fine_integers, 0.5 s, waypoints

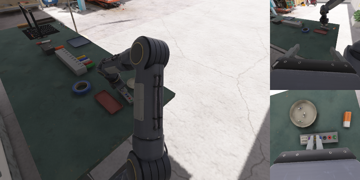R 407 -518 45, -15 -39 -91, -93 36 0, 8. L 420 69 237, 20 -89 -40, -98 -18 -10, 110. Camera 19 -68 629, 40 -58 -70, -82 -57 0
40745,-51812,4528,15603,-22811,3506,764,41999,6922,23656,16452,-14669,11723,11000

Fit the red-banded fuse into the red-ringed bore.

42526,-52447,4964,15478,-22598,3595,882,41991,6935,23651,16452,-14668,11727,11000
